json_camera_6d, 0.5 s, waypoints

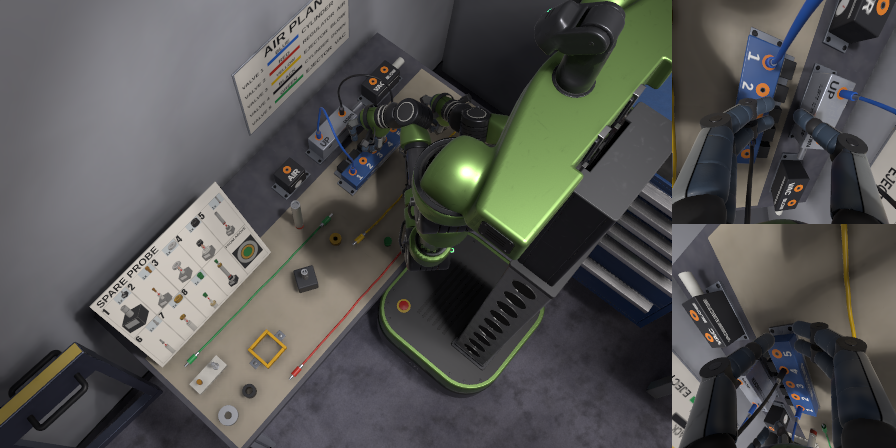R 260 -301 1987, -24 2 97, 52 85 11, 20, tips 0 -19 145, 12 18 147, -12 18 147. L 70 -228 1934, -27 34 90, -85 -52 -7, 20, tips 0 19 145, 12 -18 147, -12 -18 147. Base. Camera 1862, -2 -35 -94
{"right": {"position": [0.260, -0.301, 1.987], "rotation": [0.820, -0.532, 0.212, 0.522, 0.846, 0.107], "gripper": 0.020, "thumb": [0.000, -0.019, 0.145], "index": [0.012, 0.018, 0.147], "middle": [-0.012, 0.018, 0.147]}, "left": {"position": [0.070, -0.228, 1.934], "rotation": [-0.445, 0.785, -0.430, -0.852, -0.519, -0.065], "gripper": 0.020, "thumb": [0.000, 0.019, 0.145], "index": [0.012, -0.018, 0.147], "middle": [-0.012, -0.018, 0.147]}, "base": [0.000, 0.000, 0.000]}

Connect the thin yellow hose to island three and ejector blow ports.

{"right": {"position": [0.347, -0.336, 2.012], "rotation": [0.515, -0.795, -0.319, 0.835, 0.550, -0.021], "gripper": 0.020, "thumb": [0.000, -0.019, 0.145], "index": [0.012, 0.018, 0.148], "middle": [-0.012, 0.018, 0.146]}, "left": {"position": [0.081, -0.093, 1.914], "rotation": [-0.627, 0.282, -0.726, -0.652, -0.700, 0.291], "gripper": 0.020, "thumb": [0.000, 0.019, 0.145], "index": [0.012, -0.018, 0.147], "middle": [-0.012, -0.019, 0.146]}, "base": [0.000, 0.000, 0.000]}
